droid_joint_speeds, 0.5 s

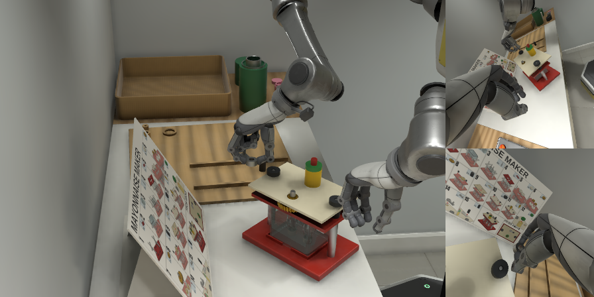R joints 93 31 -102 100 55 -80 124, 697 -24 171, 3 -2 -100, 90 -44 4, 10, tips 17 33 122, 18 68 123, 7 49 68, -11 47 60. L joints 49 64 -28 90 104 -83 -46, 654 359 247, 0 0 -100, -22 98 0, 14, tips 16 -35 134, 25 -66 135, 6 -66 135, -11 -66 131. Torso joints 819. Base. Camera 1283 1121 925, -36 -80 -49, -91 41 0

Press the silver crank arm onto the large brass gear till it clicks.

[0.14, -0.32, 0.11, -0.12, 0.09, 0.00, -0.15, 1.00, 0.000, 0.000, 0.000, 0.000, 0.000, 0.000, 0.000, 0.000, 0.000, 0.000, 0.000, 0.000, 0.00, 0.00, 0.00, 0.00, 0.00, 0.00, 0.00, 0.86, 0.000, 0.000, 0.000, 0.000, 0.000, 0.000, 0.000, 0.000, 0.000, 0.000, 0.000, 0.000, 0.003, 0.000, 0.000, 0.000]
